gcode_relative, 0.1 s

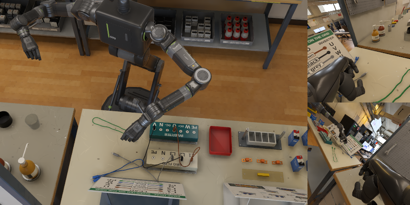R 358 -353 252, 24 35 -91, 52 74 42, 10, tips 18 29 106, 17 65 108, 6 43 74, -10 40 66, -22 39 60. L 521 264 134, 5 -39 -92, -97 22 -14, 10, tips 17 -29 106, 17 -65 108, 6 -43 74, -10 -40 66, -21 -39 60. Base. Camera 1183 707 1716, -48 -21 -85, -42 91 1

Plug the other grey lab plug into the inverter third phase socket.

T2 G91 G1 X13.0 Y-6.6 Z-13.3 A-0.5 B1.7 C2.9 S10.8
